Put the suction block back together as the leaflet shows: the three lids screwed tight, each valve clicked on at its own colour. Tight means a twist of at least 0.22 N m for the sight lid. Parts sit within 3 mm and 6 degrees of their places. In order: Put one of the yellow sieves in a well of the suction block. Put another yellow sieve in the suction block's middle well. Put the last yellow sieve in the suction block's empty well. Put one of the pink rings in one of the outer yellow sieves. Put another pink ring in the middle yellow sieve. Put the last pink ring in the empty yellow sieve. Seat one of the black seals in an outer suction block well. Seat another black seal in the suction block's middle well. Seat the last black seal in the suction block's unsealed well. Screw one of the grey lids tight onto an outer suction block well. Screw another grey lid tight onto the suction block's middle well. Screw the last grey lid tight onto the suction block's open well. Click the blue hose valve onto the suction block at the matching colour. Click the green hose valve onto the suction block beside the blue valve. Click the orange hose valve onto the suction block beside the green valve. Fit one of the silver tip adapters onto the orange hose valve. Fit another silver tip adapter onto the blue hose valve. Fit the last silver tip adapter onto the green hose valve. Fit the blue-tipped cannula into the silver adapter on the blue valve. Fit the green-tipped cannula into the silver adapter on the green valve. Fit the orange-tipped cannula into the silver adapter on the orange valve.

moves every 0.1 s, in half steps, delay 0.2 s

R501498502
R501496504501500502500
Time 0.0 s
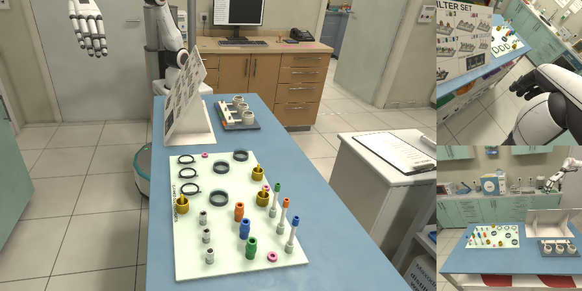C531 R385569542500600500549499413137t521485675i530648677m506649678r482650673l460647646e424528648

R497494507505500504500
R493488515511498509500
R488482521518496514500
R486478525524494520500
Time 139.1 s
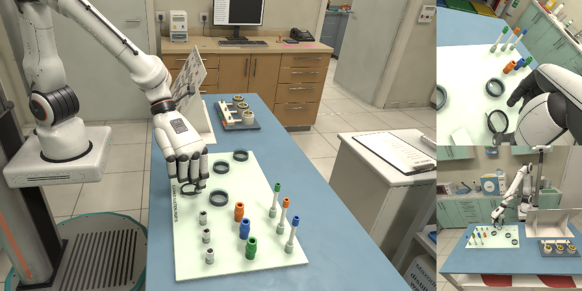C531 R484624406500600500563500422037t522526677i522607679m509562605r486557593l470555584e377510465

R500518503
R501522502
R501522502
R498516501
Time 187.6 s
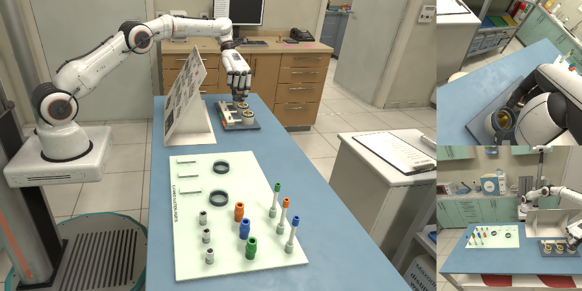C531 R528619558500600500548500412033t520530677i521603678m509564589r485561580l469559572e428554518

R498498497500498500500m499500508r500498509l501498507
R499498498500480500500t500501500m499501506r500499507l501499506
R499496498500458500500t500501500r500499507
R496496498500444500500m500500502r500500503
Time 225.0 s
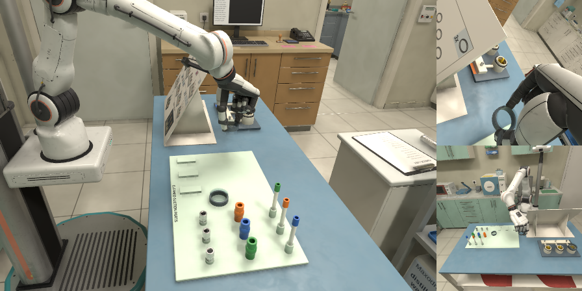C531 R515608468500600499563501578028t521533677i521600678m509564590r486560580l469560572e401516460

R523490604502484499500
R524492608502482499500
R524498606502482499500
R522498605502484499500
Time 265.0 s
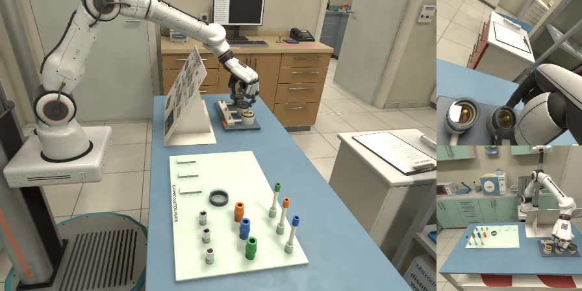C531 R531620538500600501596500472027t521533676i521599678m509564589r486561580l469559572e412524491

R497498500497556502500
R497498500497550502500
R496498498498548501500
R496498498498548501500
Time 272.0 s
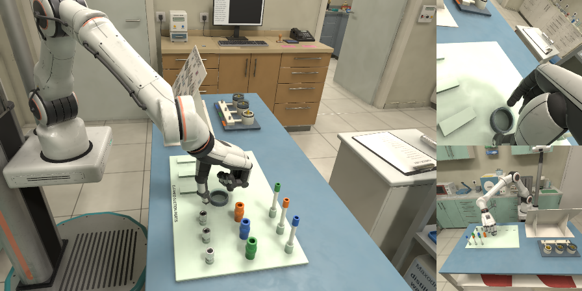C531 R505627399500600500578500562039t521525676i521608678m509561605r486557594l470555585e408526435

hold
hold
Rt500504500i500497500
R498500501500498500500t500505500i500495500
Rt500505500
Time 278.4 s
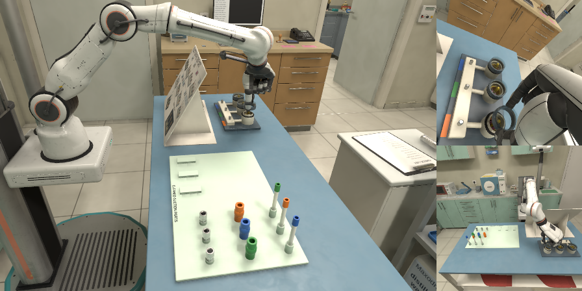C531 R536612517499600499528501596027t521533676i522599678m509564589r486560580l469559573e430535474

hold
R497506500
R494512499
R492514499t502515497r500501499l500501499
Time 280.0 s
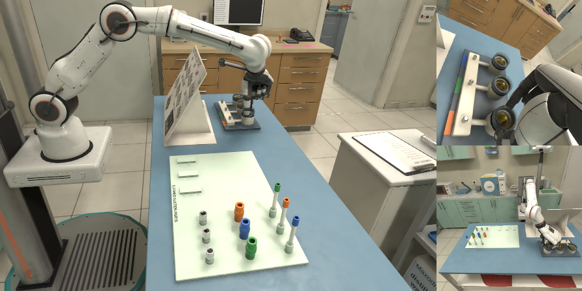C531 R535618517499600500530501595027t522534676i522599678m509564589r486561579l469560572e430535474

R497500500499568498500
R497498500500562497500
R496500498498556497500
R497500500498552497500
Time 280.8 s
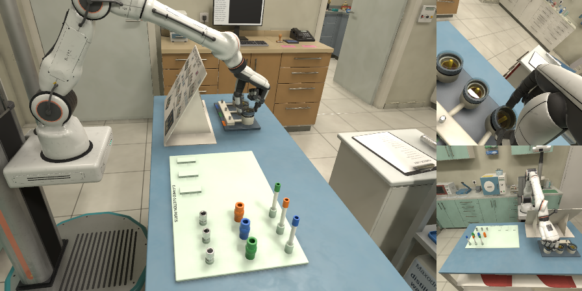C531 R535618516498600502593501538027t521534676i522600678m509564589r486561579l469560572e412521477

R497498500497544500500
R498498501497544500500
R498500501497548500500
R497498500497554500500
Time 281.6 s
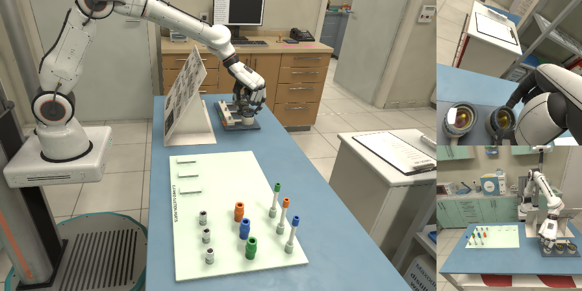C531 R535618516500600502593501464027t521534676i522600678m509564589r486561579l469560572e410522484

R500498500497570500500
R500498500498570501500
R500498500498572501500
R499498498498570501500
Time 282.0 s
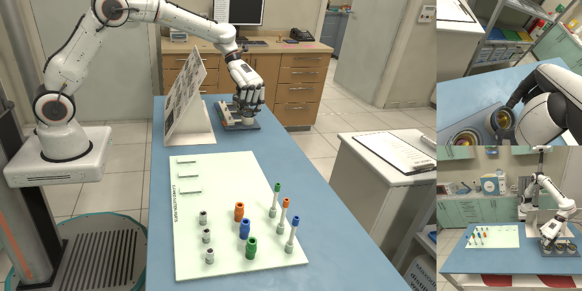C531 R535618517501600502563501423027t521534676i522600678m509564589r486561579l469560572e418528492

R500498497498568501500t504515497i501486498
R500498497498564501500
R499500498498556501500
R499500498498530501500
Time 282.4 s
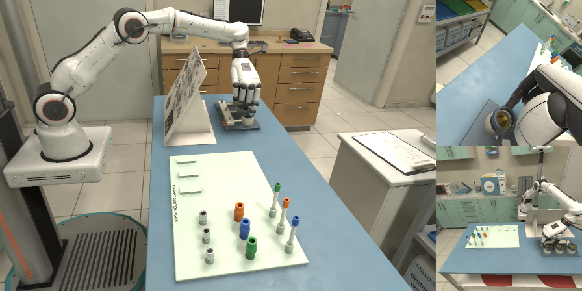C531 R535618517502600501517501401027t521534676i522600678m509564589r486561579l469560572e430542500

R500500497501510502500
hold
hold
Rt502510498i501491498
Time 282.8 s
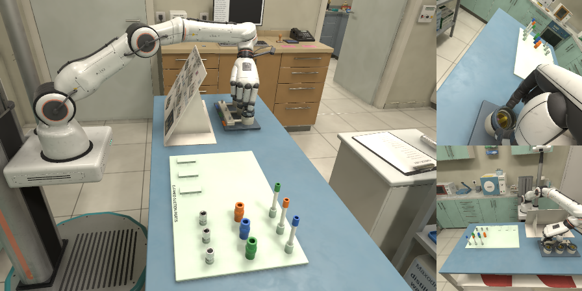C531 R535618517501600501497501400027t522534676i521600678m509564589r486561579l469560572e437553503

R499500498500500500500t500502500i500498500
Rt500499500i500501500
Rt500499500i500501500
Rt500498500i500502500
Rt500498500i500502500
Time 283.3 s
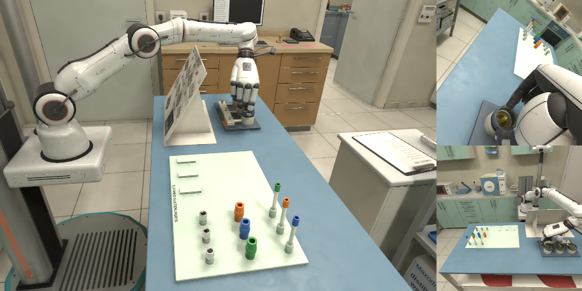C531 R535618517501600500498500400029t521532676i521601678m509564589r486561579l469560572e438554503

Rt500494500i500506500m500499504r500499502l500499502
Rt500495500i500505500m500499508r500495505l501496504
Ri500503500m500499508r500497509l501497508
Rm500500509r500499506l501499504
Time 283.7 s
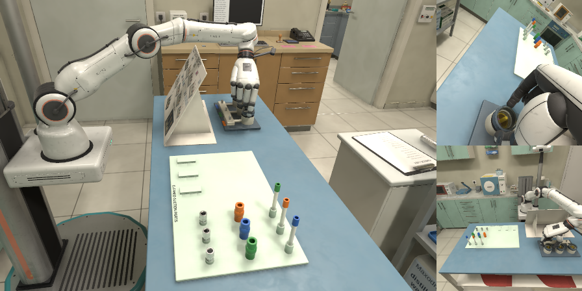C531 R535618517501600501498501400035t521528676i521606678m509563591r486560580l468559573e438554503

R498496497500492500500m499500508r500500504l501500503
R499496496500470500500m499500507r500500503l500500502
R499496498500448500500
R497496500500434500500m500500502r500500503l500500502
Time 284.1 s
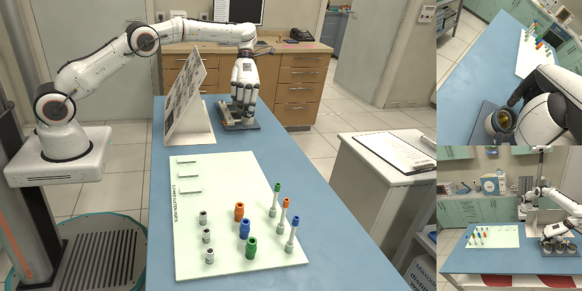C531 R535618517501600500503500400037t521526676i521607678m509562603r486557588l469557579e437553503

R497498500502426499500r500500503l501500502
R499498498502422499500r500500503l501500502
R498496497502420499500r500500503l501500502
R496496498502420499500l500500502
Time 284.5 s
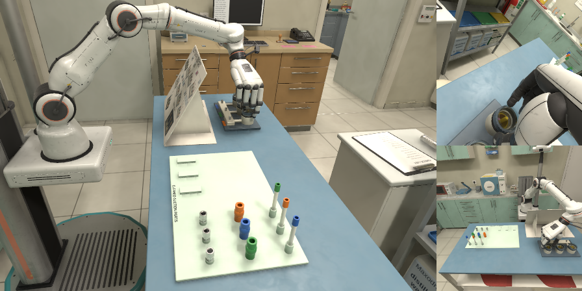C531 R535619517499600500551501414037t521526676i521608678m509562605r486557592l469556582e426537497

R497496500503422498500l500499502
R499496498503424498500
R498496497503430498500
R498496497503438498500
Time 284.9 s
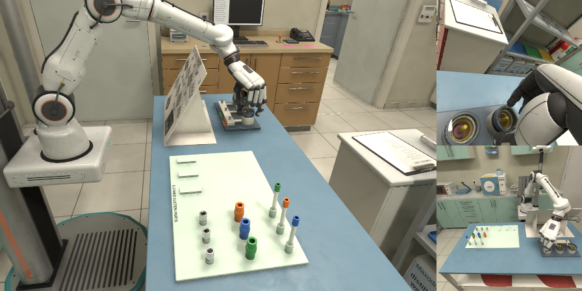C531 R535619517498600500591501458037t521526676i521608678m509562605r486557594l469556584e414525488

R499496496503446498500
R499496496503454498500
R498498497502456499500
R499498496503456500500
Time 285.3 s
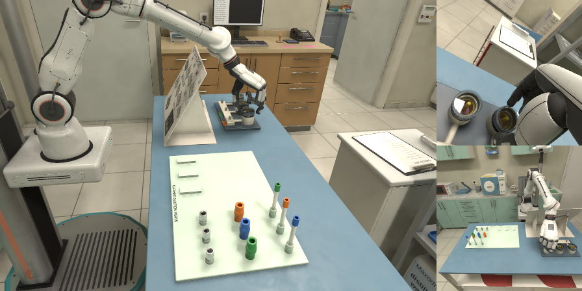C531 R535619517499600499600501501037t521526676i521608678m509562605r486557594l469555585e410521482

R499496496503458500500
R499498496503458500500
R498498497503456500500
R500498497503454500500
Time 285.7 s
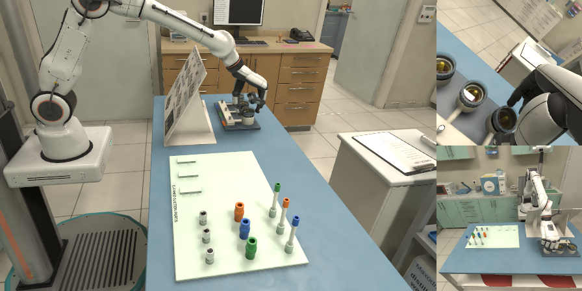C531 R535619517500600499594501533037t521526676i521608678m509562605r486557594l469555585e410521479

R500496497503452500500
R499498498503452500500
R499500498503444500500
R499498498504436502500
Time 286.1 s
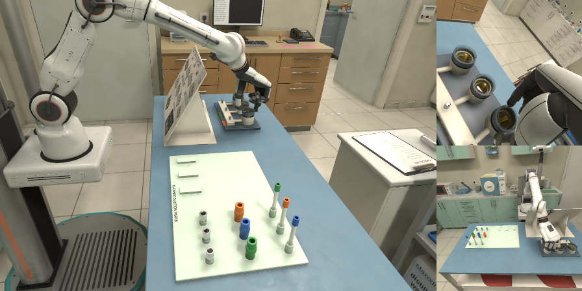C531 R535619517500600498577501563037t521526676i521608678m509562605r486557594l469555585e415523476

R499498498504444502500
R500498497503470500500
hold
R498498497501500502500
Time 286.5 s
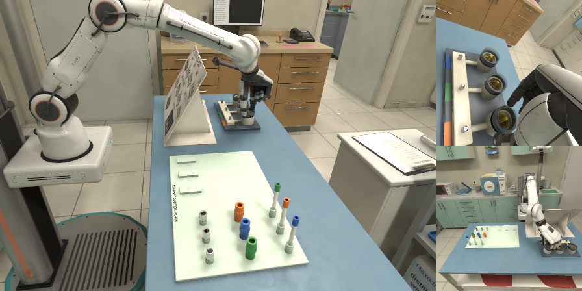C531 R535619517501600499546500589037t521526676i521608678m509562605r486557594l469555585e424529474

hold
Rt500505500i500494499
hold
Rt500505500i500494500
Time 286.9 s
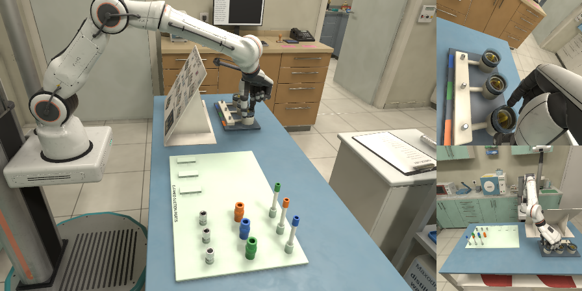C531 R535619517500600500545500589037t521526676i521608678m509562605r486557594l469555585e425530474

Rt500504500i500496500
Rt500504500i500496500
Rt500499500i500495500
R497498500500512500500t500501500i500498500
R498498501500540500500t501507499i501493499m500500498r500500498l501500498
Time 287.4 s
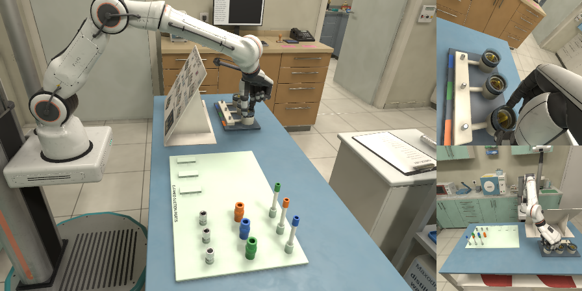C531 R535619517500600500545500589029t521532677i521601678m509562605r486557594l469555585e425530474

R497498500500560500500t501514497i501488497m500500495r500500496l501501496
R497498500499562498500t502516497i502486497r500500496
R497498500499556498500t502516497i501486497m500500495r500500496l501501496
R497496500499550498500m500500496r500500496l501501497
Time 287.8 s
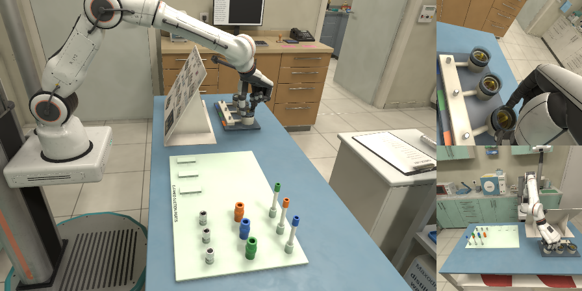C531 R535619517499600500567500575027t521532676i522599678m509562603r486557592l470556583e419526475

R498496501498546497500i501486497m500500496r500500496l501501497
R497496502498542497500m500500496r500501496l500501497
R498496501499542498500m500500496r499501496l500500497
R498496501497542500500m500500496r499501496l500501497
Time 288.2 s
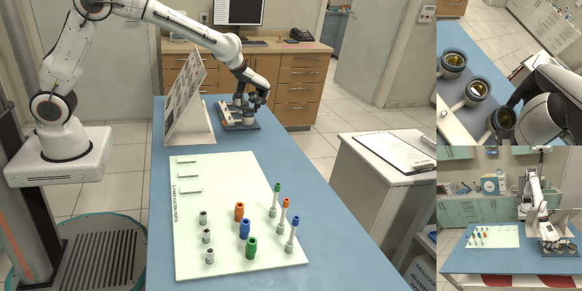C531 R535619517499600501590501544026t521533676i522599678m509562597r486557587l470557578e412522477

R498496501496542498500t503515497m500500496r499501496l500501497
R498496501496542498500
R498496501499546498500m500501497r500502498l500501498
R498496501499552498500
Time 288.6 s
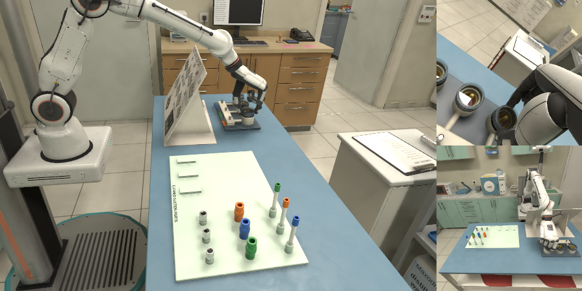C531 R535619517499600500599501513026t520533676i521599678m509562592r486558582l470558574e410520480

R500496503497558500500
R500496503497566500500m500501499r499502499
R498496501497568500500
R501496502497572500500
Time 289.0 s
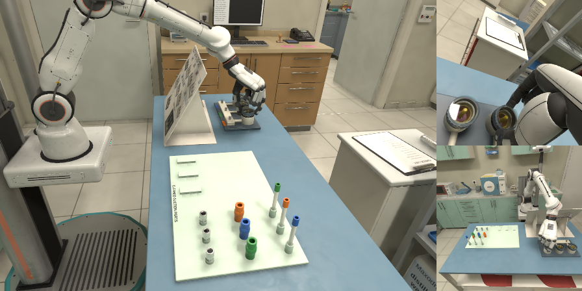C531 R535619517499600501597501474027t520533676i521599678m509563589r486560580l469559573e411522484

R501496502496574501500
R500496503496572501500
R500496500497572500500
R500496500498570501500
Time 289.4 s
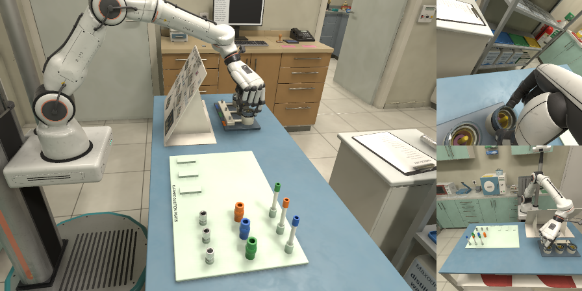C531 R535619517500600501571501429027t520533676i521599678m509564589r485561580l469560572e418528492

R500496500498568501500
R500496500498564501500
R500496500498558501500
R500496500500536503500
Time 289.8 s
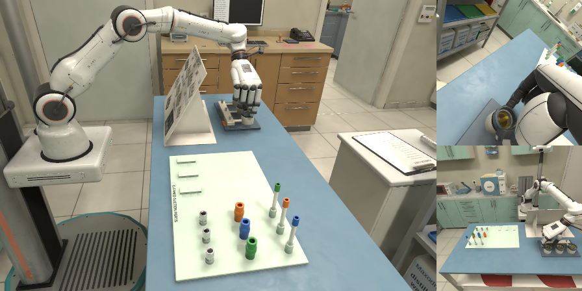C531 R535619517500600500526500403027t520534676i521600678m509564589r485561580l469560572e430542500

R499496498501514502500
R499496498500502500500t505513498
R499496498
Rt504512498i502487497
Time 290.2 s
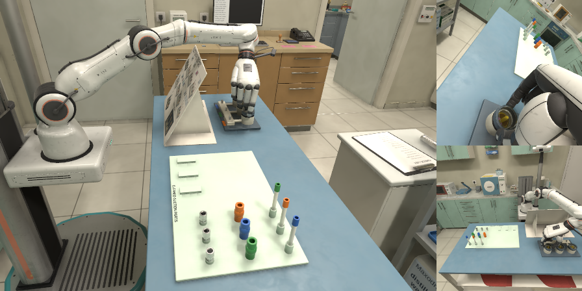C531 R535619517500600500498500400027t520534676i521600678m509564589r485561580l469560572e438555503

Rt501505499i500494499
Rt499500500i500501500
Rt499499500i500501500
Rt500498500i500501500
Rt500498500i500502500
Rt500495500i500504500m500500501r500500501l500500501
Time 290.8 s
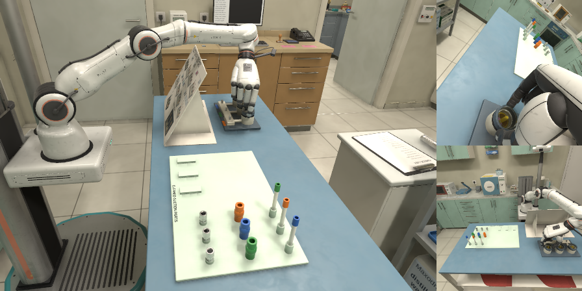C531 R535619517500600500498500400029t519533677i521602678m509564589r485561580l469560572e439556503

Rt501495500i500505500m500499507r500498506l500500504
Ri501503500m500499508r500498505l501497507
Rm500500508r500498509l502495506
Rt501499500i500499500m500500508r500498507l501497506
R498498497500482500500m500499508r500499507l501499505
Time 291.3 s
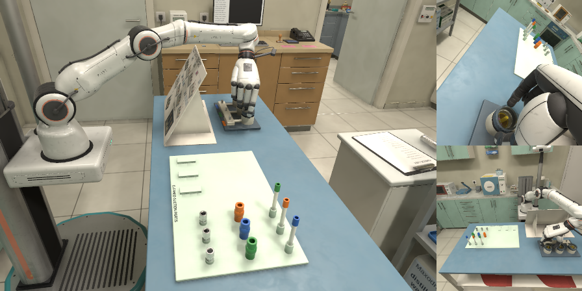C531 R535619517500600500498500400037t520527676i521607678m509563594r485559584l469559576e439556503

R498498497500460500500m500499506r500500503
R496494498500446500500r500500502l501500502
R497494500502436499500m500500502l500500501
R497496500502428499500
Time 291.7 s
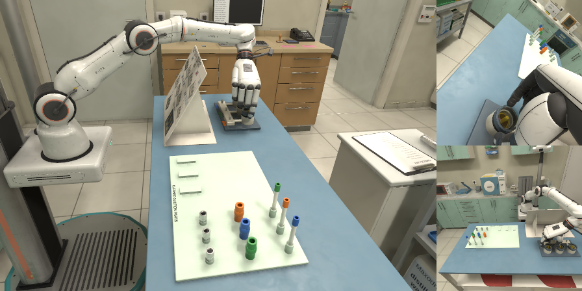C531 R535619517499600499512500401036t521527676i521607678m509562604r486557593l470555583e435549502

R496496498502422499500r500500501
R496496498502420499500
R498494497503420498500
R498496497503420498500
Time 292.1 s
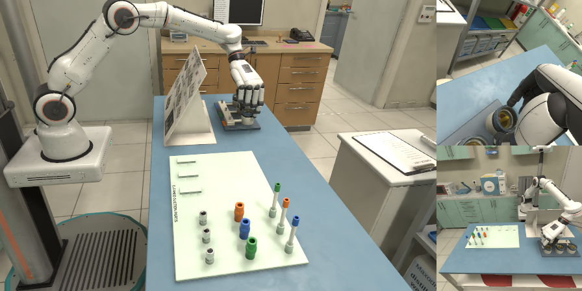C531 R535619517499600499559500420036t521527676i521607678m509562605r486557593l469555584e422533495

R496496495503426498500
R495496496503432498500
R498496497504440499500
R498496497503448500500
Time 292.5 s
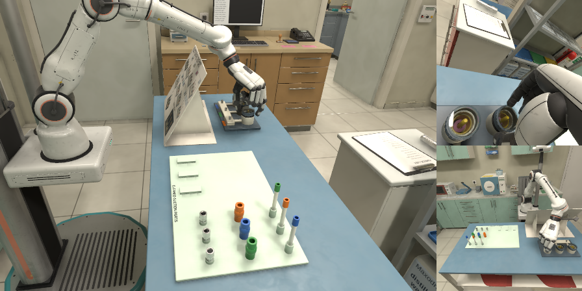C531 R535619517499600499594501466036t521527676i521607678m509562606r486557594l469555584e412523486

R499496496502454499500
R498496497503456498500
R499498496504458499500
R499496496503458500500
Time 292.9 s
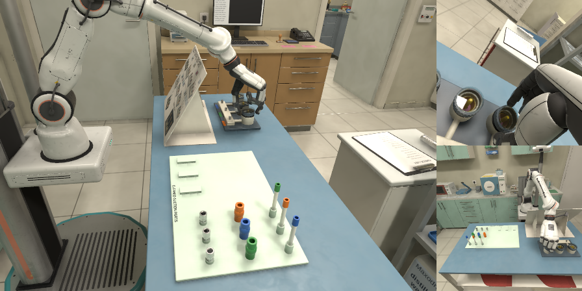C531 R535619517499600498600501507037t521527676i521607678m509562606r486557594l469555584e410521481

R499496496503460500500
R499496496503458500500
R498500497503456500500
R499498498503454500500
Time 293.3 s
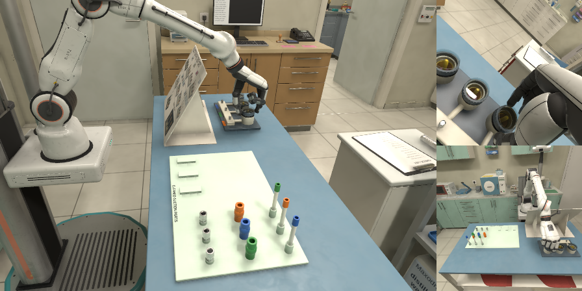C531 R535619517500600499593501537037t521527676i521607678m509562606r486557594l469555584e411521478

R499498498503452500500
R499498498504444502500
R500498497504436502500
R500498497504444502500
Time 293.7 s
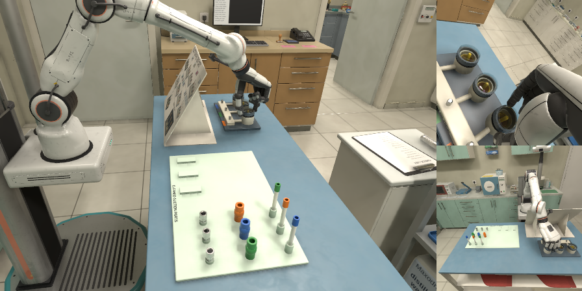C531 R535619517500600498574501567037t521527676i521607678m509562606r486557594l469555584e416524476

R499498498503470500500
hold
R498498497501500502500
hold
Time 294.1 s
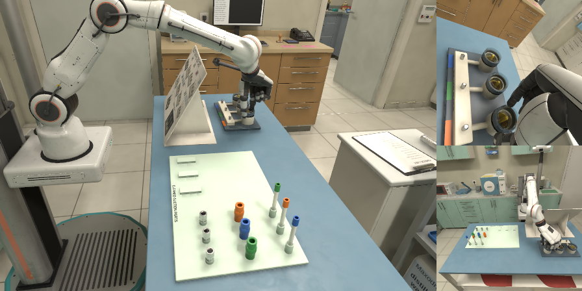C531 R535619517501600500545500589037t521527676i521607678m509562606r486557594l469555584e425530474

hold
Rt500505500i500494500
hold
Rt500505500i500494500
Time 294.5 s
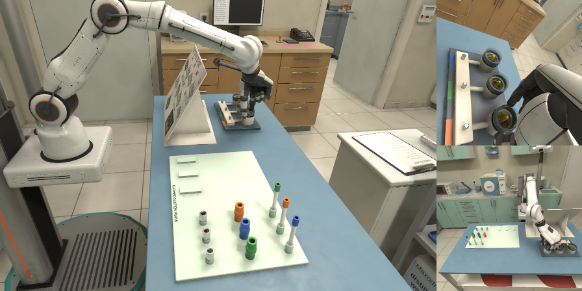C531 R535619517500600500545500589037t521527676i521607678m509562606r486557594l469555584e425530474

Rt500504500i500494500
Rt500504500i500499500
Rt500501500i500497499
Rt501506499i501491498m500500498r500500498l501500499
Rt501511498i502485497m500499495r500500496l501501496
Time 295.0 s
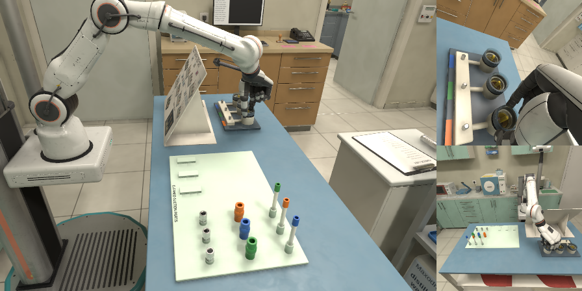C531 R535619517500600500545500589028t521532677i521601678m509562606r486557594l469555584e425530474

R497498500500514500500t501514497i502484497r500500496
R497498500500542500500t501514497i502484497m500500495r500500496l501501496
R497496500500560500500t502515497m500500495r500500496l501501497
R497496500499562498500r500501496l501501497
R497498500498556497500t502514497m500500496r500501496l500501497
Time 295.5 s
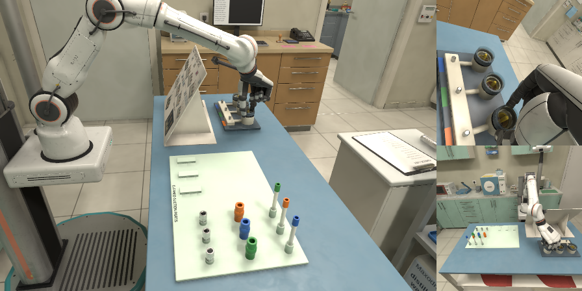C531 R535619517499600500562500578026t521533676i522600678m509561599r486557589l470556580e422527474

R497498500498552497500m500500496r500501496l500501497
R497498500499546498500
R497498500499542498500m500500496r500501496l500501497
R497496500497542500500
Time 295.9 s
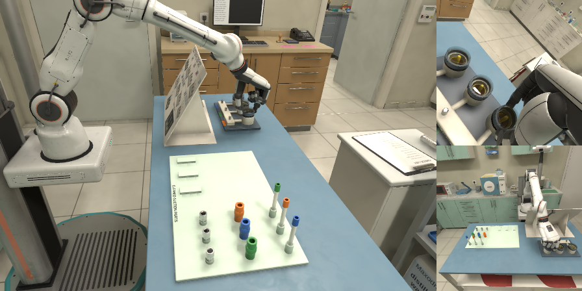C531 R535619517499600501588500547026t521533676i522600678m509561594r486558584l469558576e413522476

R497496500497542500500m500501497r500501497l500501498
R497498500497542500500
R498496501497542500500t502514497m500502498r499502498l500501499
R498496501497548500500
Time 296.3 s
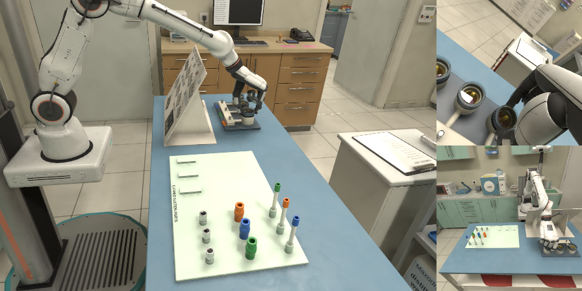C531 R535619517499600501598501518026t521534676i522600678m509562590r486559581l469559573e410521479

R497498500497554500500
R498496501497560500500
R498496501497566500500
R498496501496568498500
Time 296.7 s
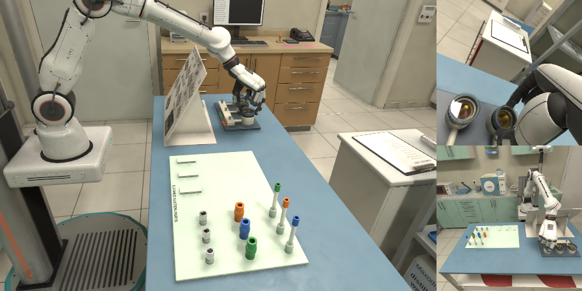C531 R535619517499600501598501480027t521534676i522600678m509564589r485561579l469560572e410521483

R498496501497570500500
R498496501497574500500
R500496500497572502500
R500496500497570502500
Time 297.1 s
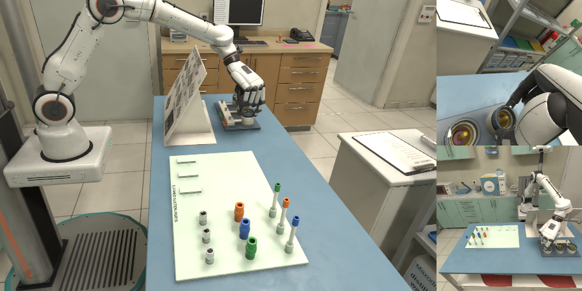C531 R535619517500600501575501434027t521533676i522600678m509564589r485561579l469560572e415526490

R499496498498572501500
R499496498498570501500
R499496498498564501500
R499496498498558501500
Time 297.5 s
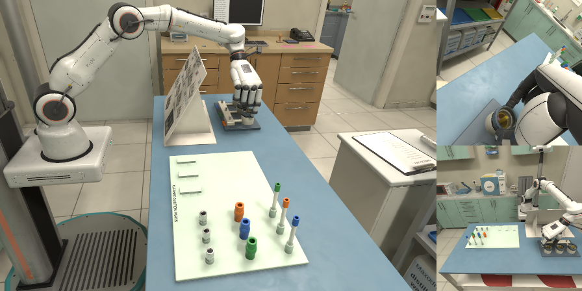C531 R535619517500600501531500405027t521533676i522599678m509564589r485561579l469560572e427538498

R497498500500536500500
hold
R497496500500502503500t504514497
hold
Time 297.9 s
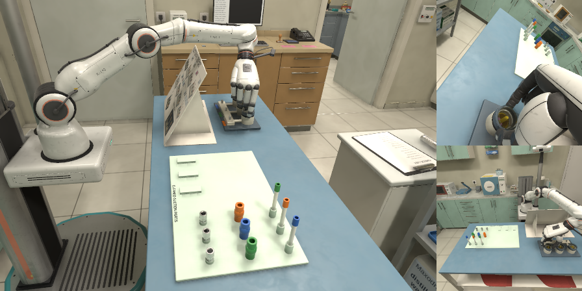C531 R535619517501600500498500400027t520534676i522600678m509564589r485561579l469560572e438554503

hold
Rt502511498i501487497
Rt500504499i500495499
Rt499500500i500501500
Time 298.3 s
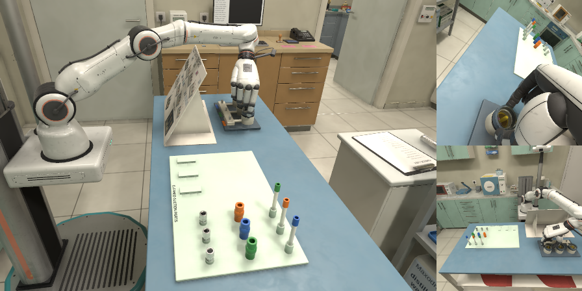C531 R535619517499600500498500400027t522534676i522600678m509564589r485561579l469560572e439556503

Rt500499500
Rt500498500i501501500
R498498497t500497500i500501500
Rt500495500i500505500m500500502r500499501l500499501
Ri500506499m500499508r500500505l501497504
Rt500497500i500504499m500499508r500498505l501497508
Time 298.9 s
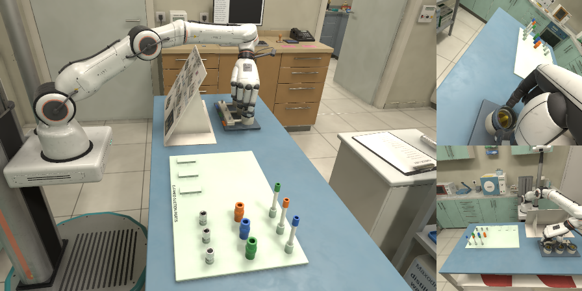C531 R535619517499600500498500400032t521531676i522603679m509564589r485561579l468560572e439556503

Ri500501500m500500509r500498510l501498505
R498498497502498499500t500499500i500499500m500500508r500499506l502497505
R499498498500478500500m500499507r500500505l501498504
R499496498500454500500m500499505r500500503
